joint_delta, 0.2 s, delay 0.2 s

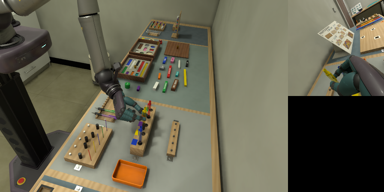R joints -16 68 -12 100 52 -57 74, 656 -75 148, 93 0 -36, 0 -100 0, 0, tips 15 36 124, 16 57 126, 7 45 62, -10 43 56, -22 42 51. Torso joints 822. Base. Camera 752 -544 649, -16 75 -64, 97 25 5

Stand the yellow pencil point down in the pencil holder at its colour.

R509530508467516537458499t503511497i502488496m500500500r500500500l501499501 B500500500
